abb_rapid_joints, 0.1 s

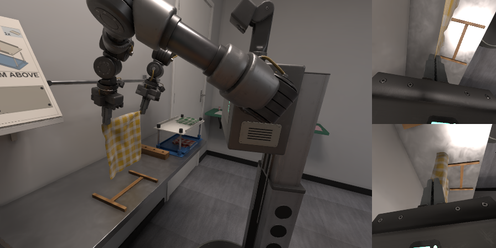R joints 127 20 -121 116 -54 8 110, 522 -127 283, 26 12 -96, -93 29 -22, 2. L joints 119 14 -117 93 -58 19 64, 588 88 283, 18 -16 -97, -93 29 -22, 2. Torso joints 755. Base. Camera 216 726 487, 10 -96 -28, -99 -12 7
T_ROB_R: MoveAbsJ [126.8,20.4,-120.7,116.0,-54.0,8.2,110.3], vmax, fine, tool0;
T_ROB_R: g_MoveTo 2.2;
T_ROB_L: MoveAbsJ [119.2,14.3,-116.6,93.3,-57.7,18.7,63.8], vmax, fine, tool0;
T_ROB_L: g_MoveTo 1.8;
Set_torso [754.7];
Set_base [0.0,0.0,0.0];

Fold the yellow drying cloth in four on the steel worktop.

T_ROB_R: MoveAbsJ [126.5,21.2,-120.6,116.1,-53.5,8.1,109.5], vmax, fine, tool0;
T_ROB_R: g_MoveTo 0.0;
T_ROB_L: MoveAbsJ [119.1,14.3,-116.6,93.4,-57.7,18.7,63.7], vmax, fine, tool0;
T_ROB_L: g_MoveTo 2.9;
